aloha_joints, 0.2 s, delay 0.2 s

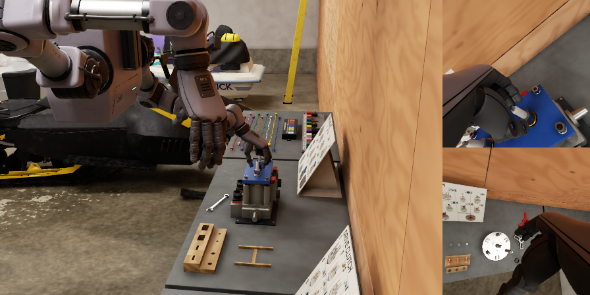R joints 1 118 97 -71 82 -137, 377 -456 1452, -40 23 -89, 71 -54 -46, 96, tips 15 -12 123, 26 105 124, 5 106 125, -16 106 122, -40 102 103. L joints -20 51 99 44 -38 9, 402 523 1021, 0 0 -100, -100 2 0, 31, tips 15 -24 124, 23 -70 126, 5 -70 125, -11 -40 66, -27 -38 60. Torso joints 698. Base. Camera 574 -1330 1753, -16 93 -33, 99 16 -2
[-0.353, 0.898, 1.721, 0.769, -0.671, 0.153, 0.33, 0.015, -0.024, 0.124, 0.023, -0.070, 0.126, 0.005, -0.070, 0.125, -0.011, -0.040, 0.066, -0.027, -0.038, 0.060, 0.012, 2.064, 1.696, -1.231, 1.431, -2.397, 1.00, 0.015, -0.012, 0.123, 0.026, 0.105, 0.124, 0.005, 0.106, 0.125, -0.016, 0.106, 0.122, -0.040, 0.102, 0.103, 0.698, 0.000, 0.000, 0.000]

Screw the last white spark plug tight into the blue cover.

[-0.338, 0.823, 1.714, 0.576, -0.710, 0.358, 0.33, 0.015, -0.023, 0.124, 0.023, -0.070, 0.126, 0.005, -0.069, 0.125, -0.011, -0.040, 0.066, -0.027, -0.038, 0.060, 0.012, 2.064, 1.696, -1.231, 1.431, -2.397, 1.00, 0.015, -0.012, 0.123, 0.026, 0.105, 0.124, 0.005, 0.106, 0.125, -0.016, 0.106, 0.122, -0.040, 0.102, 0.103, 0.698, 0.000, 0.000, 0.000]
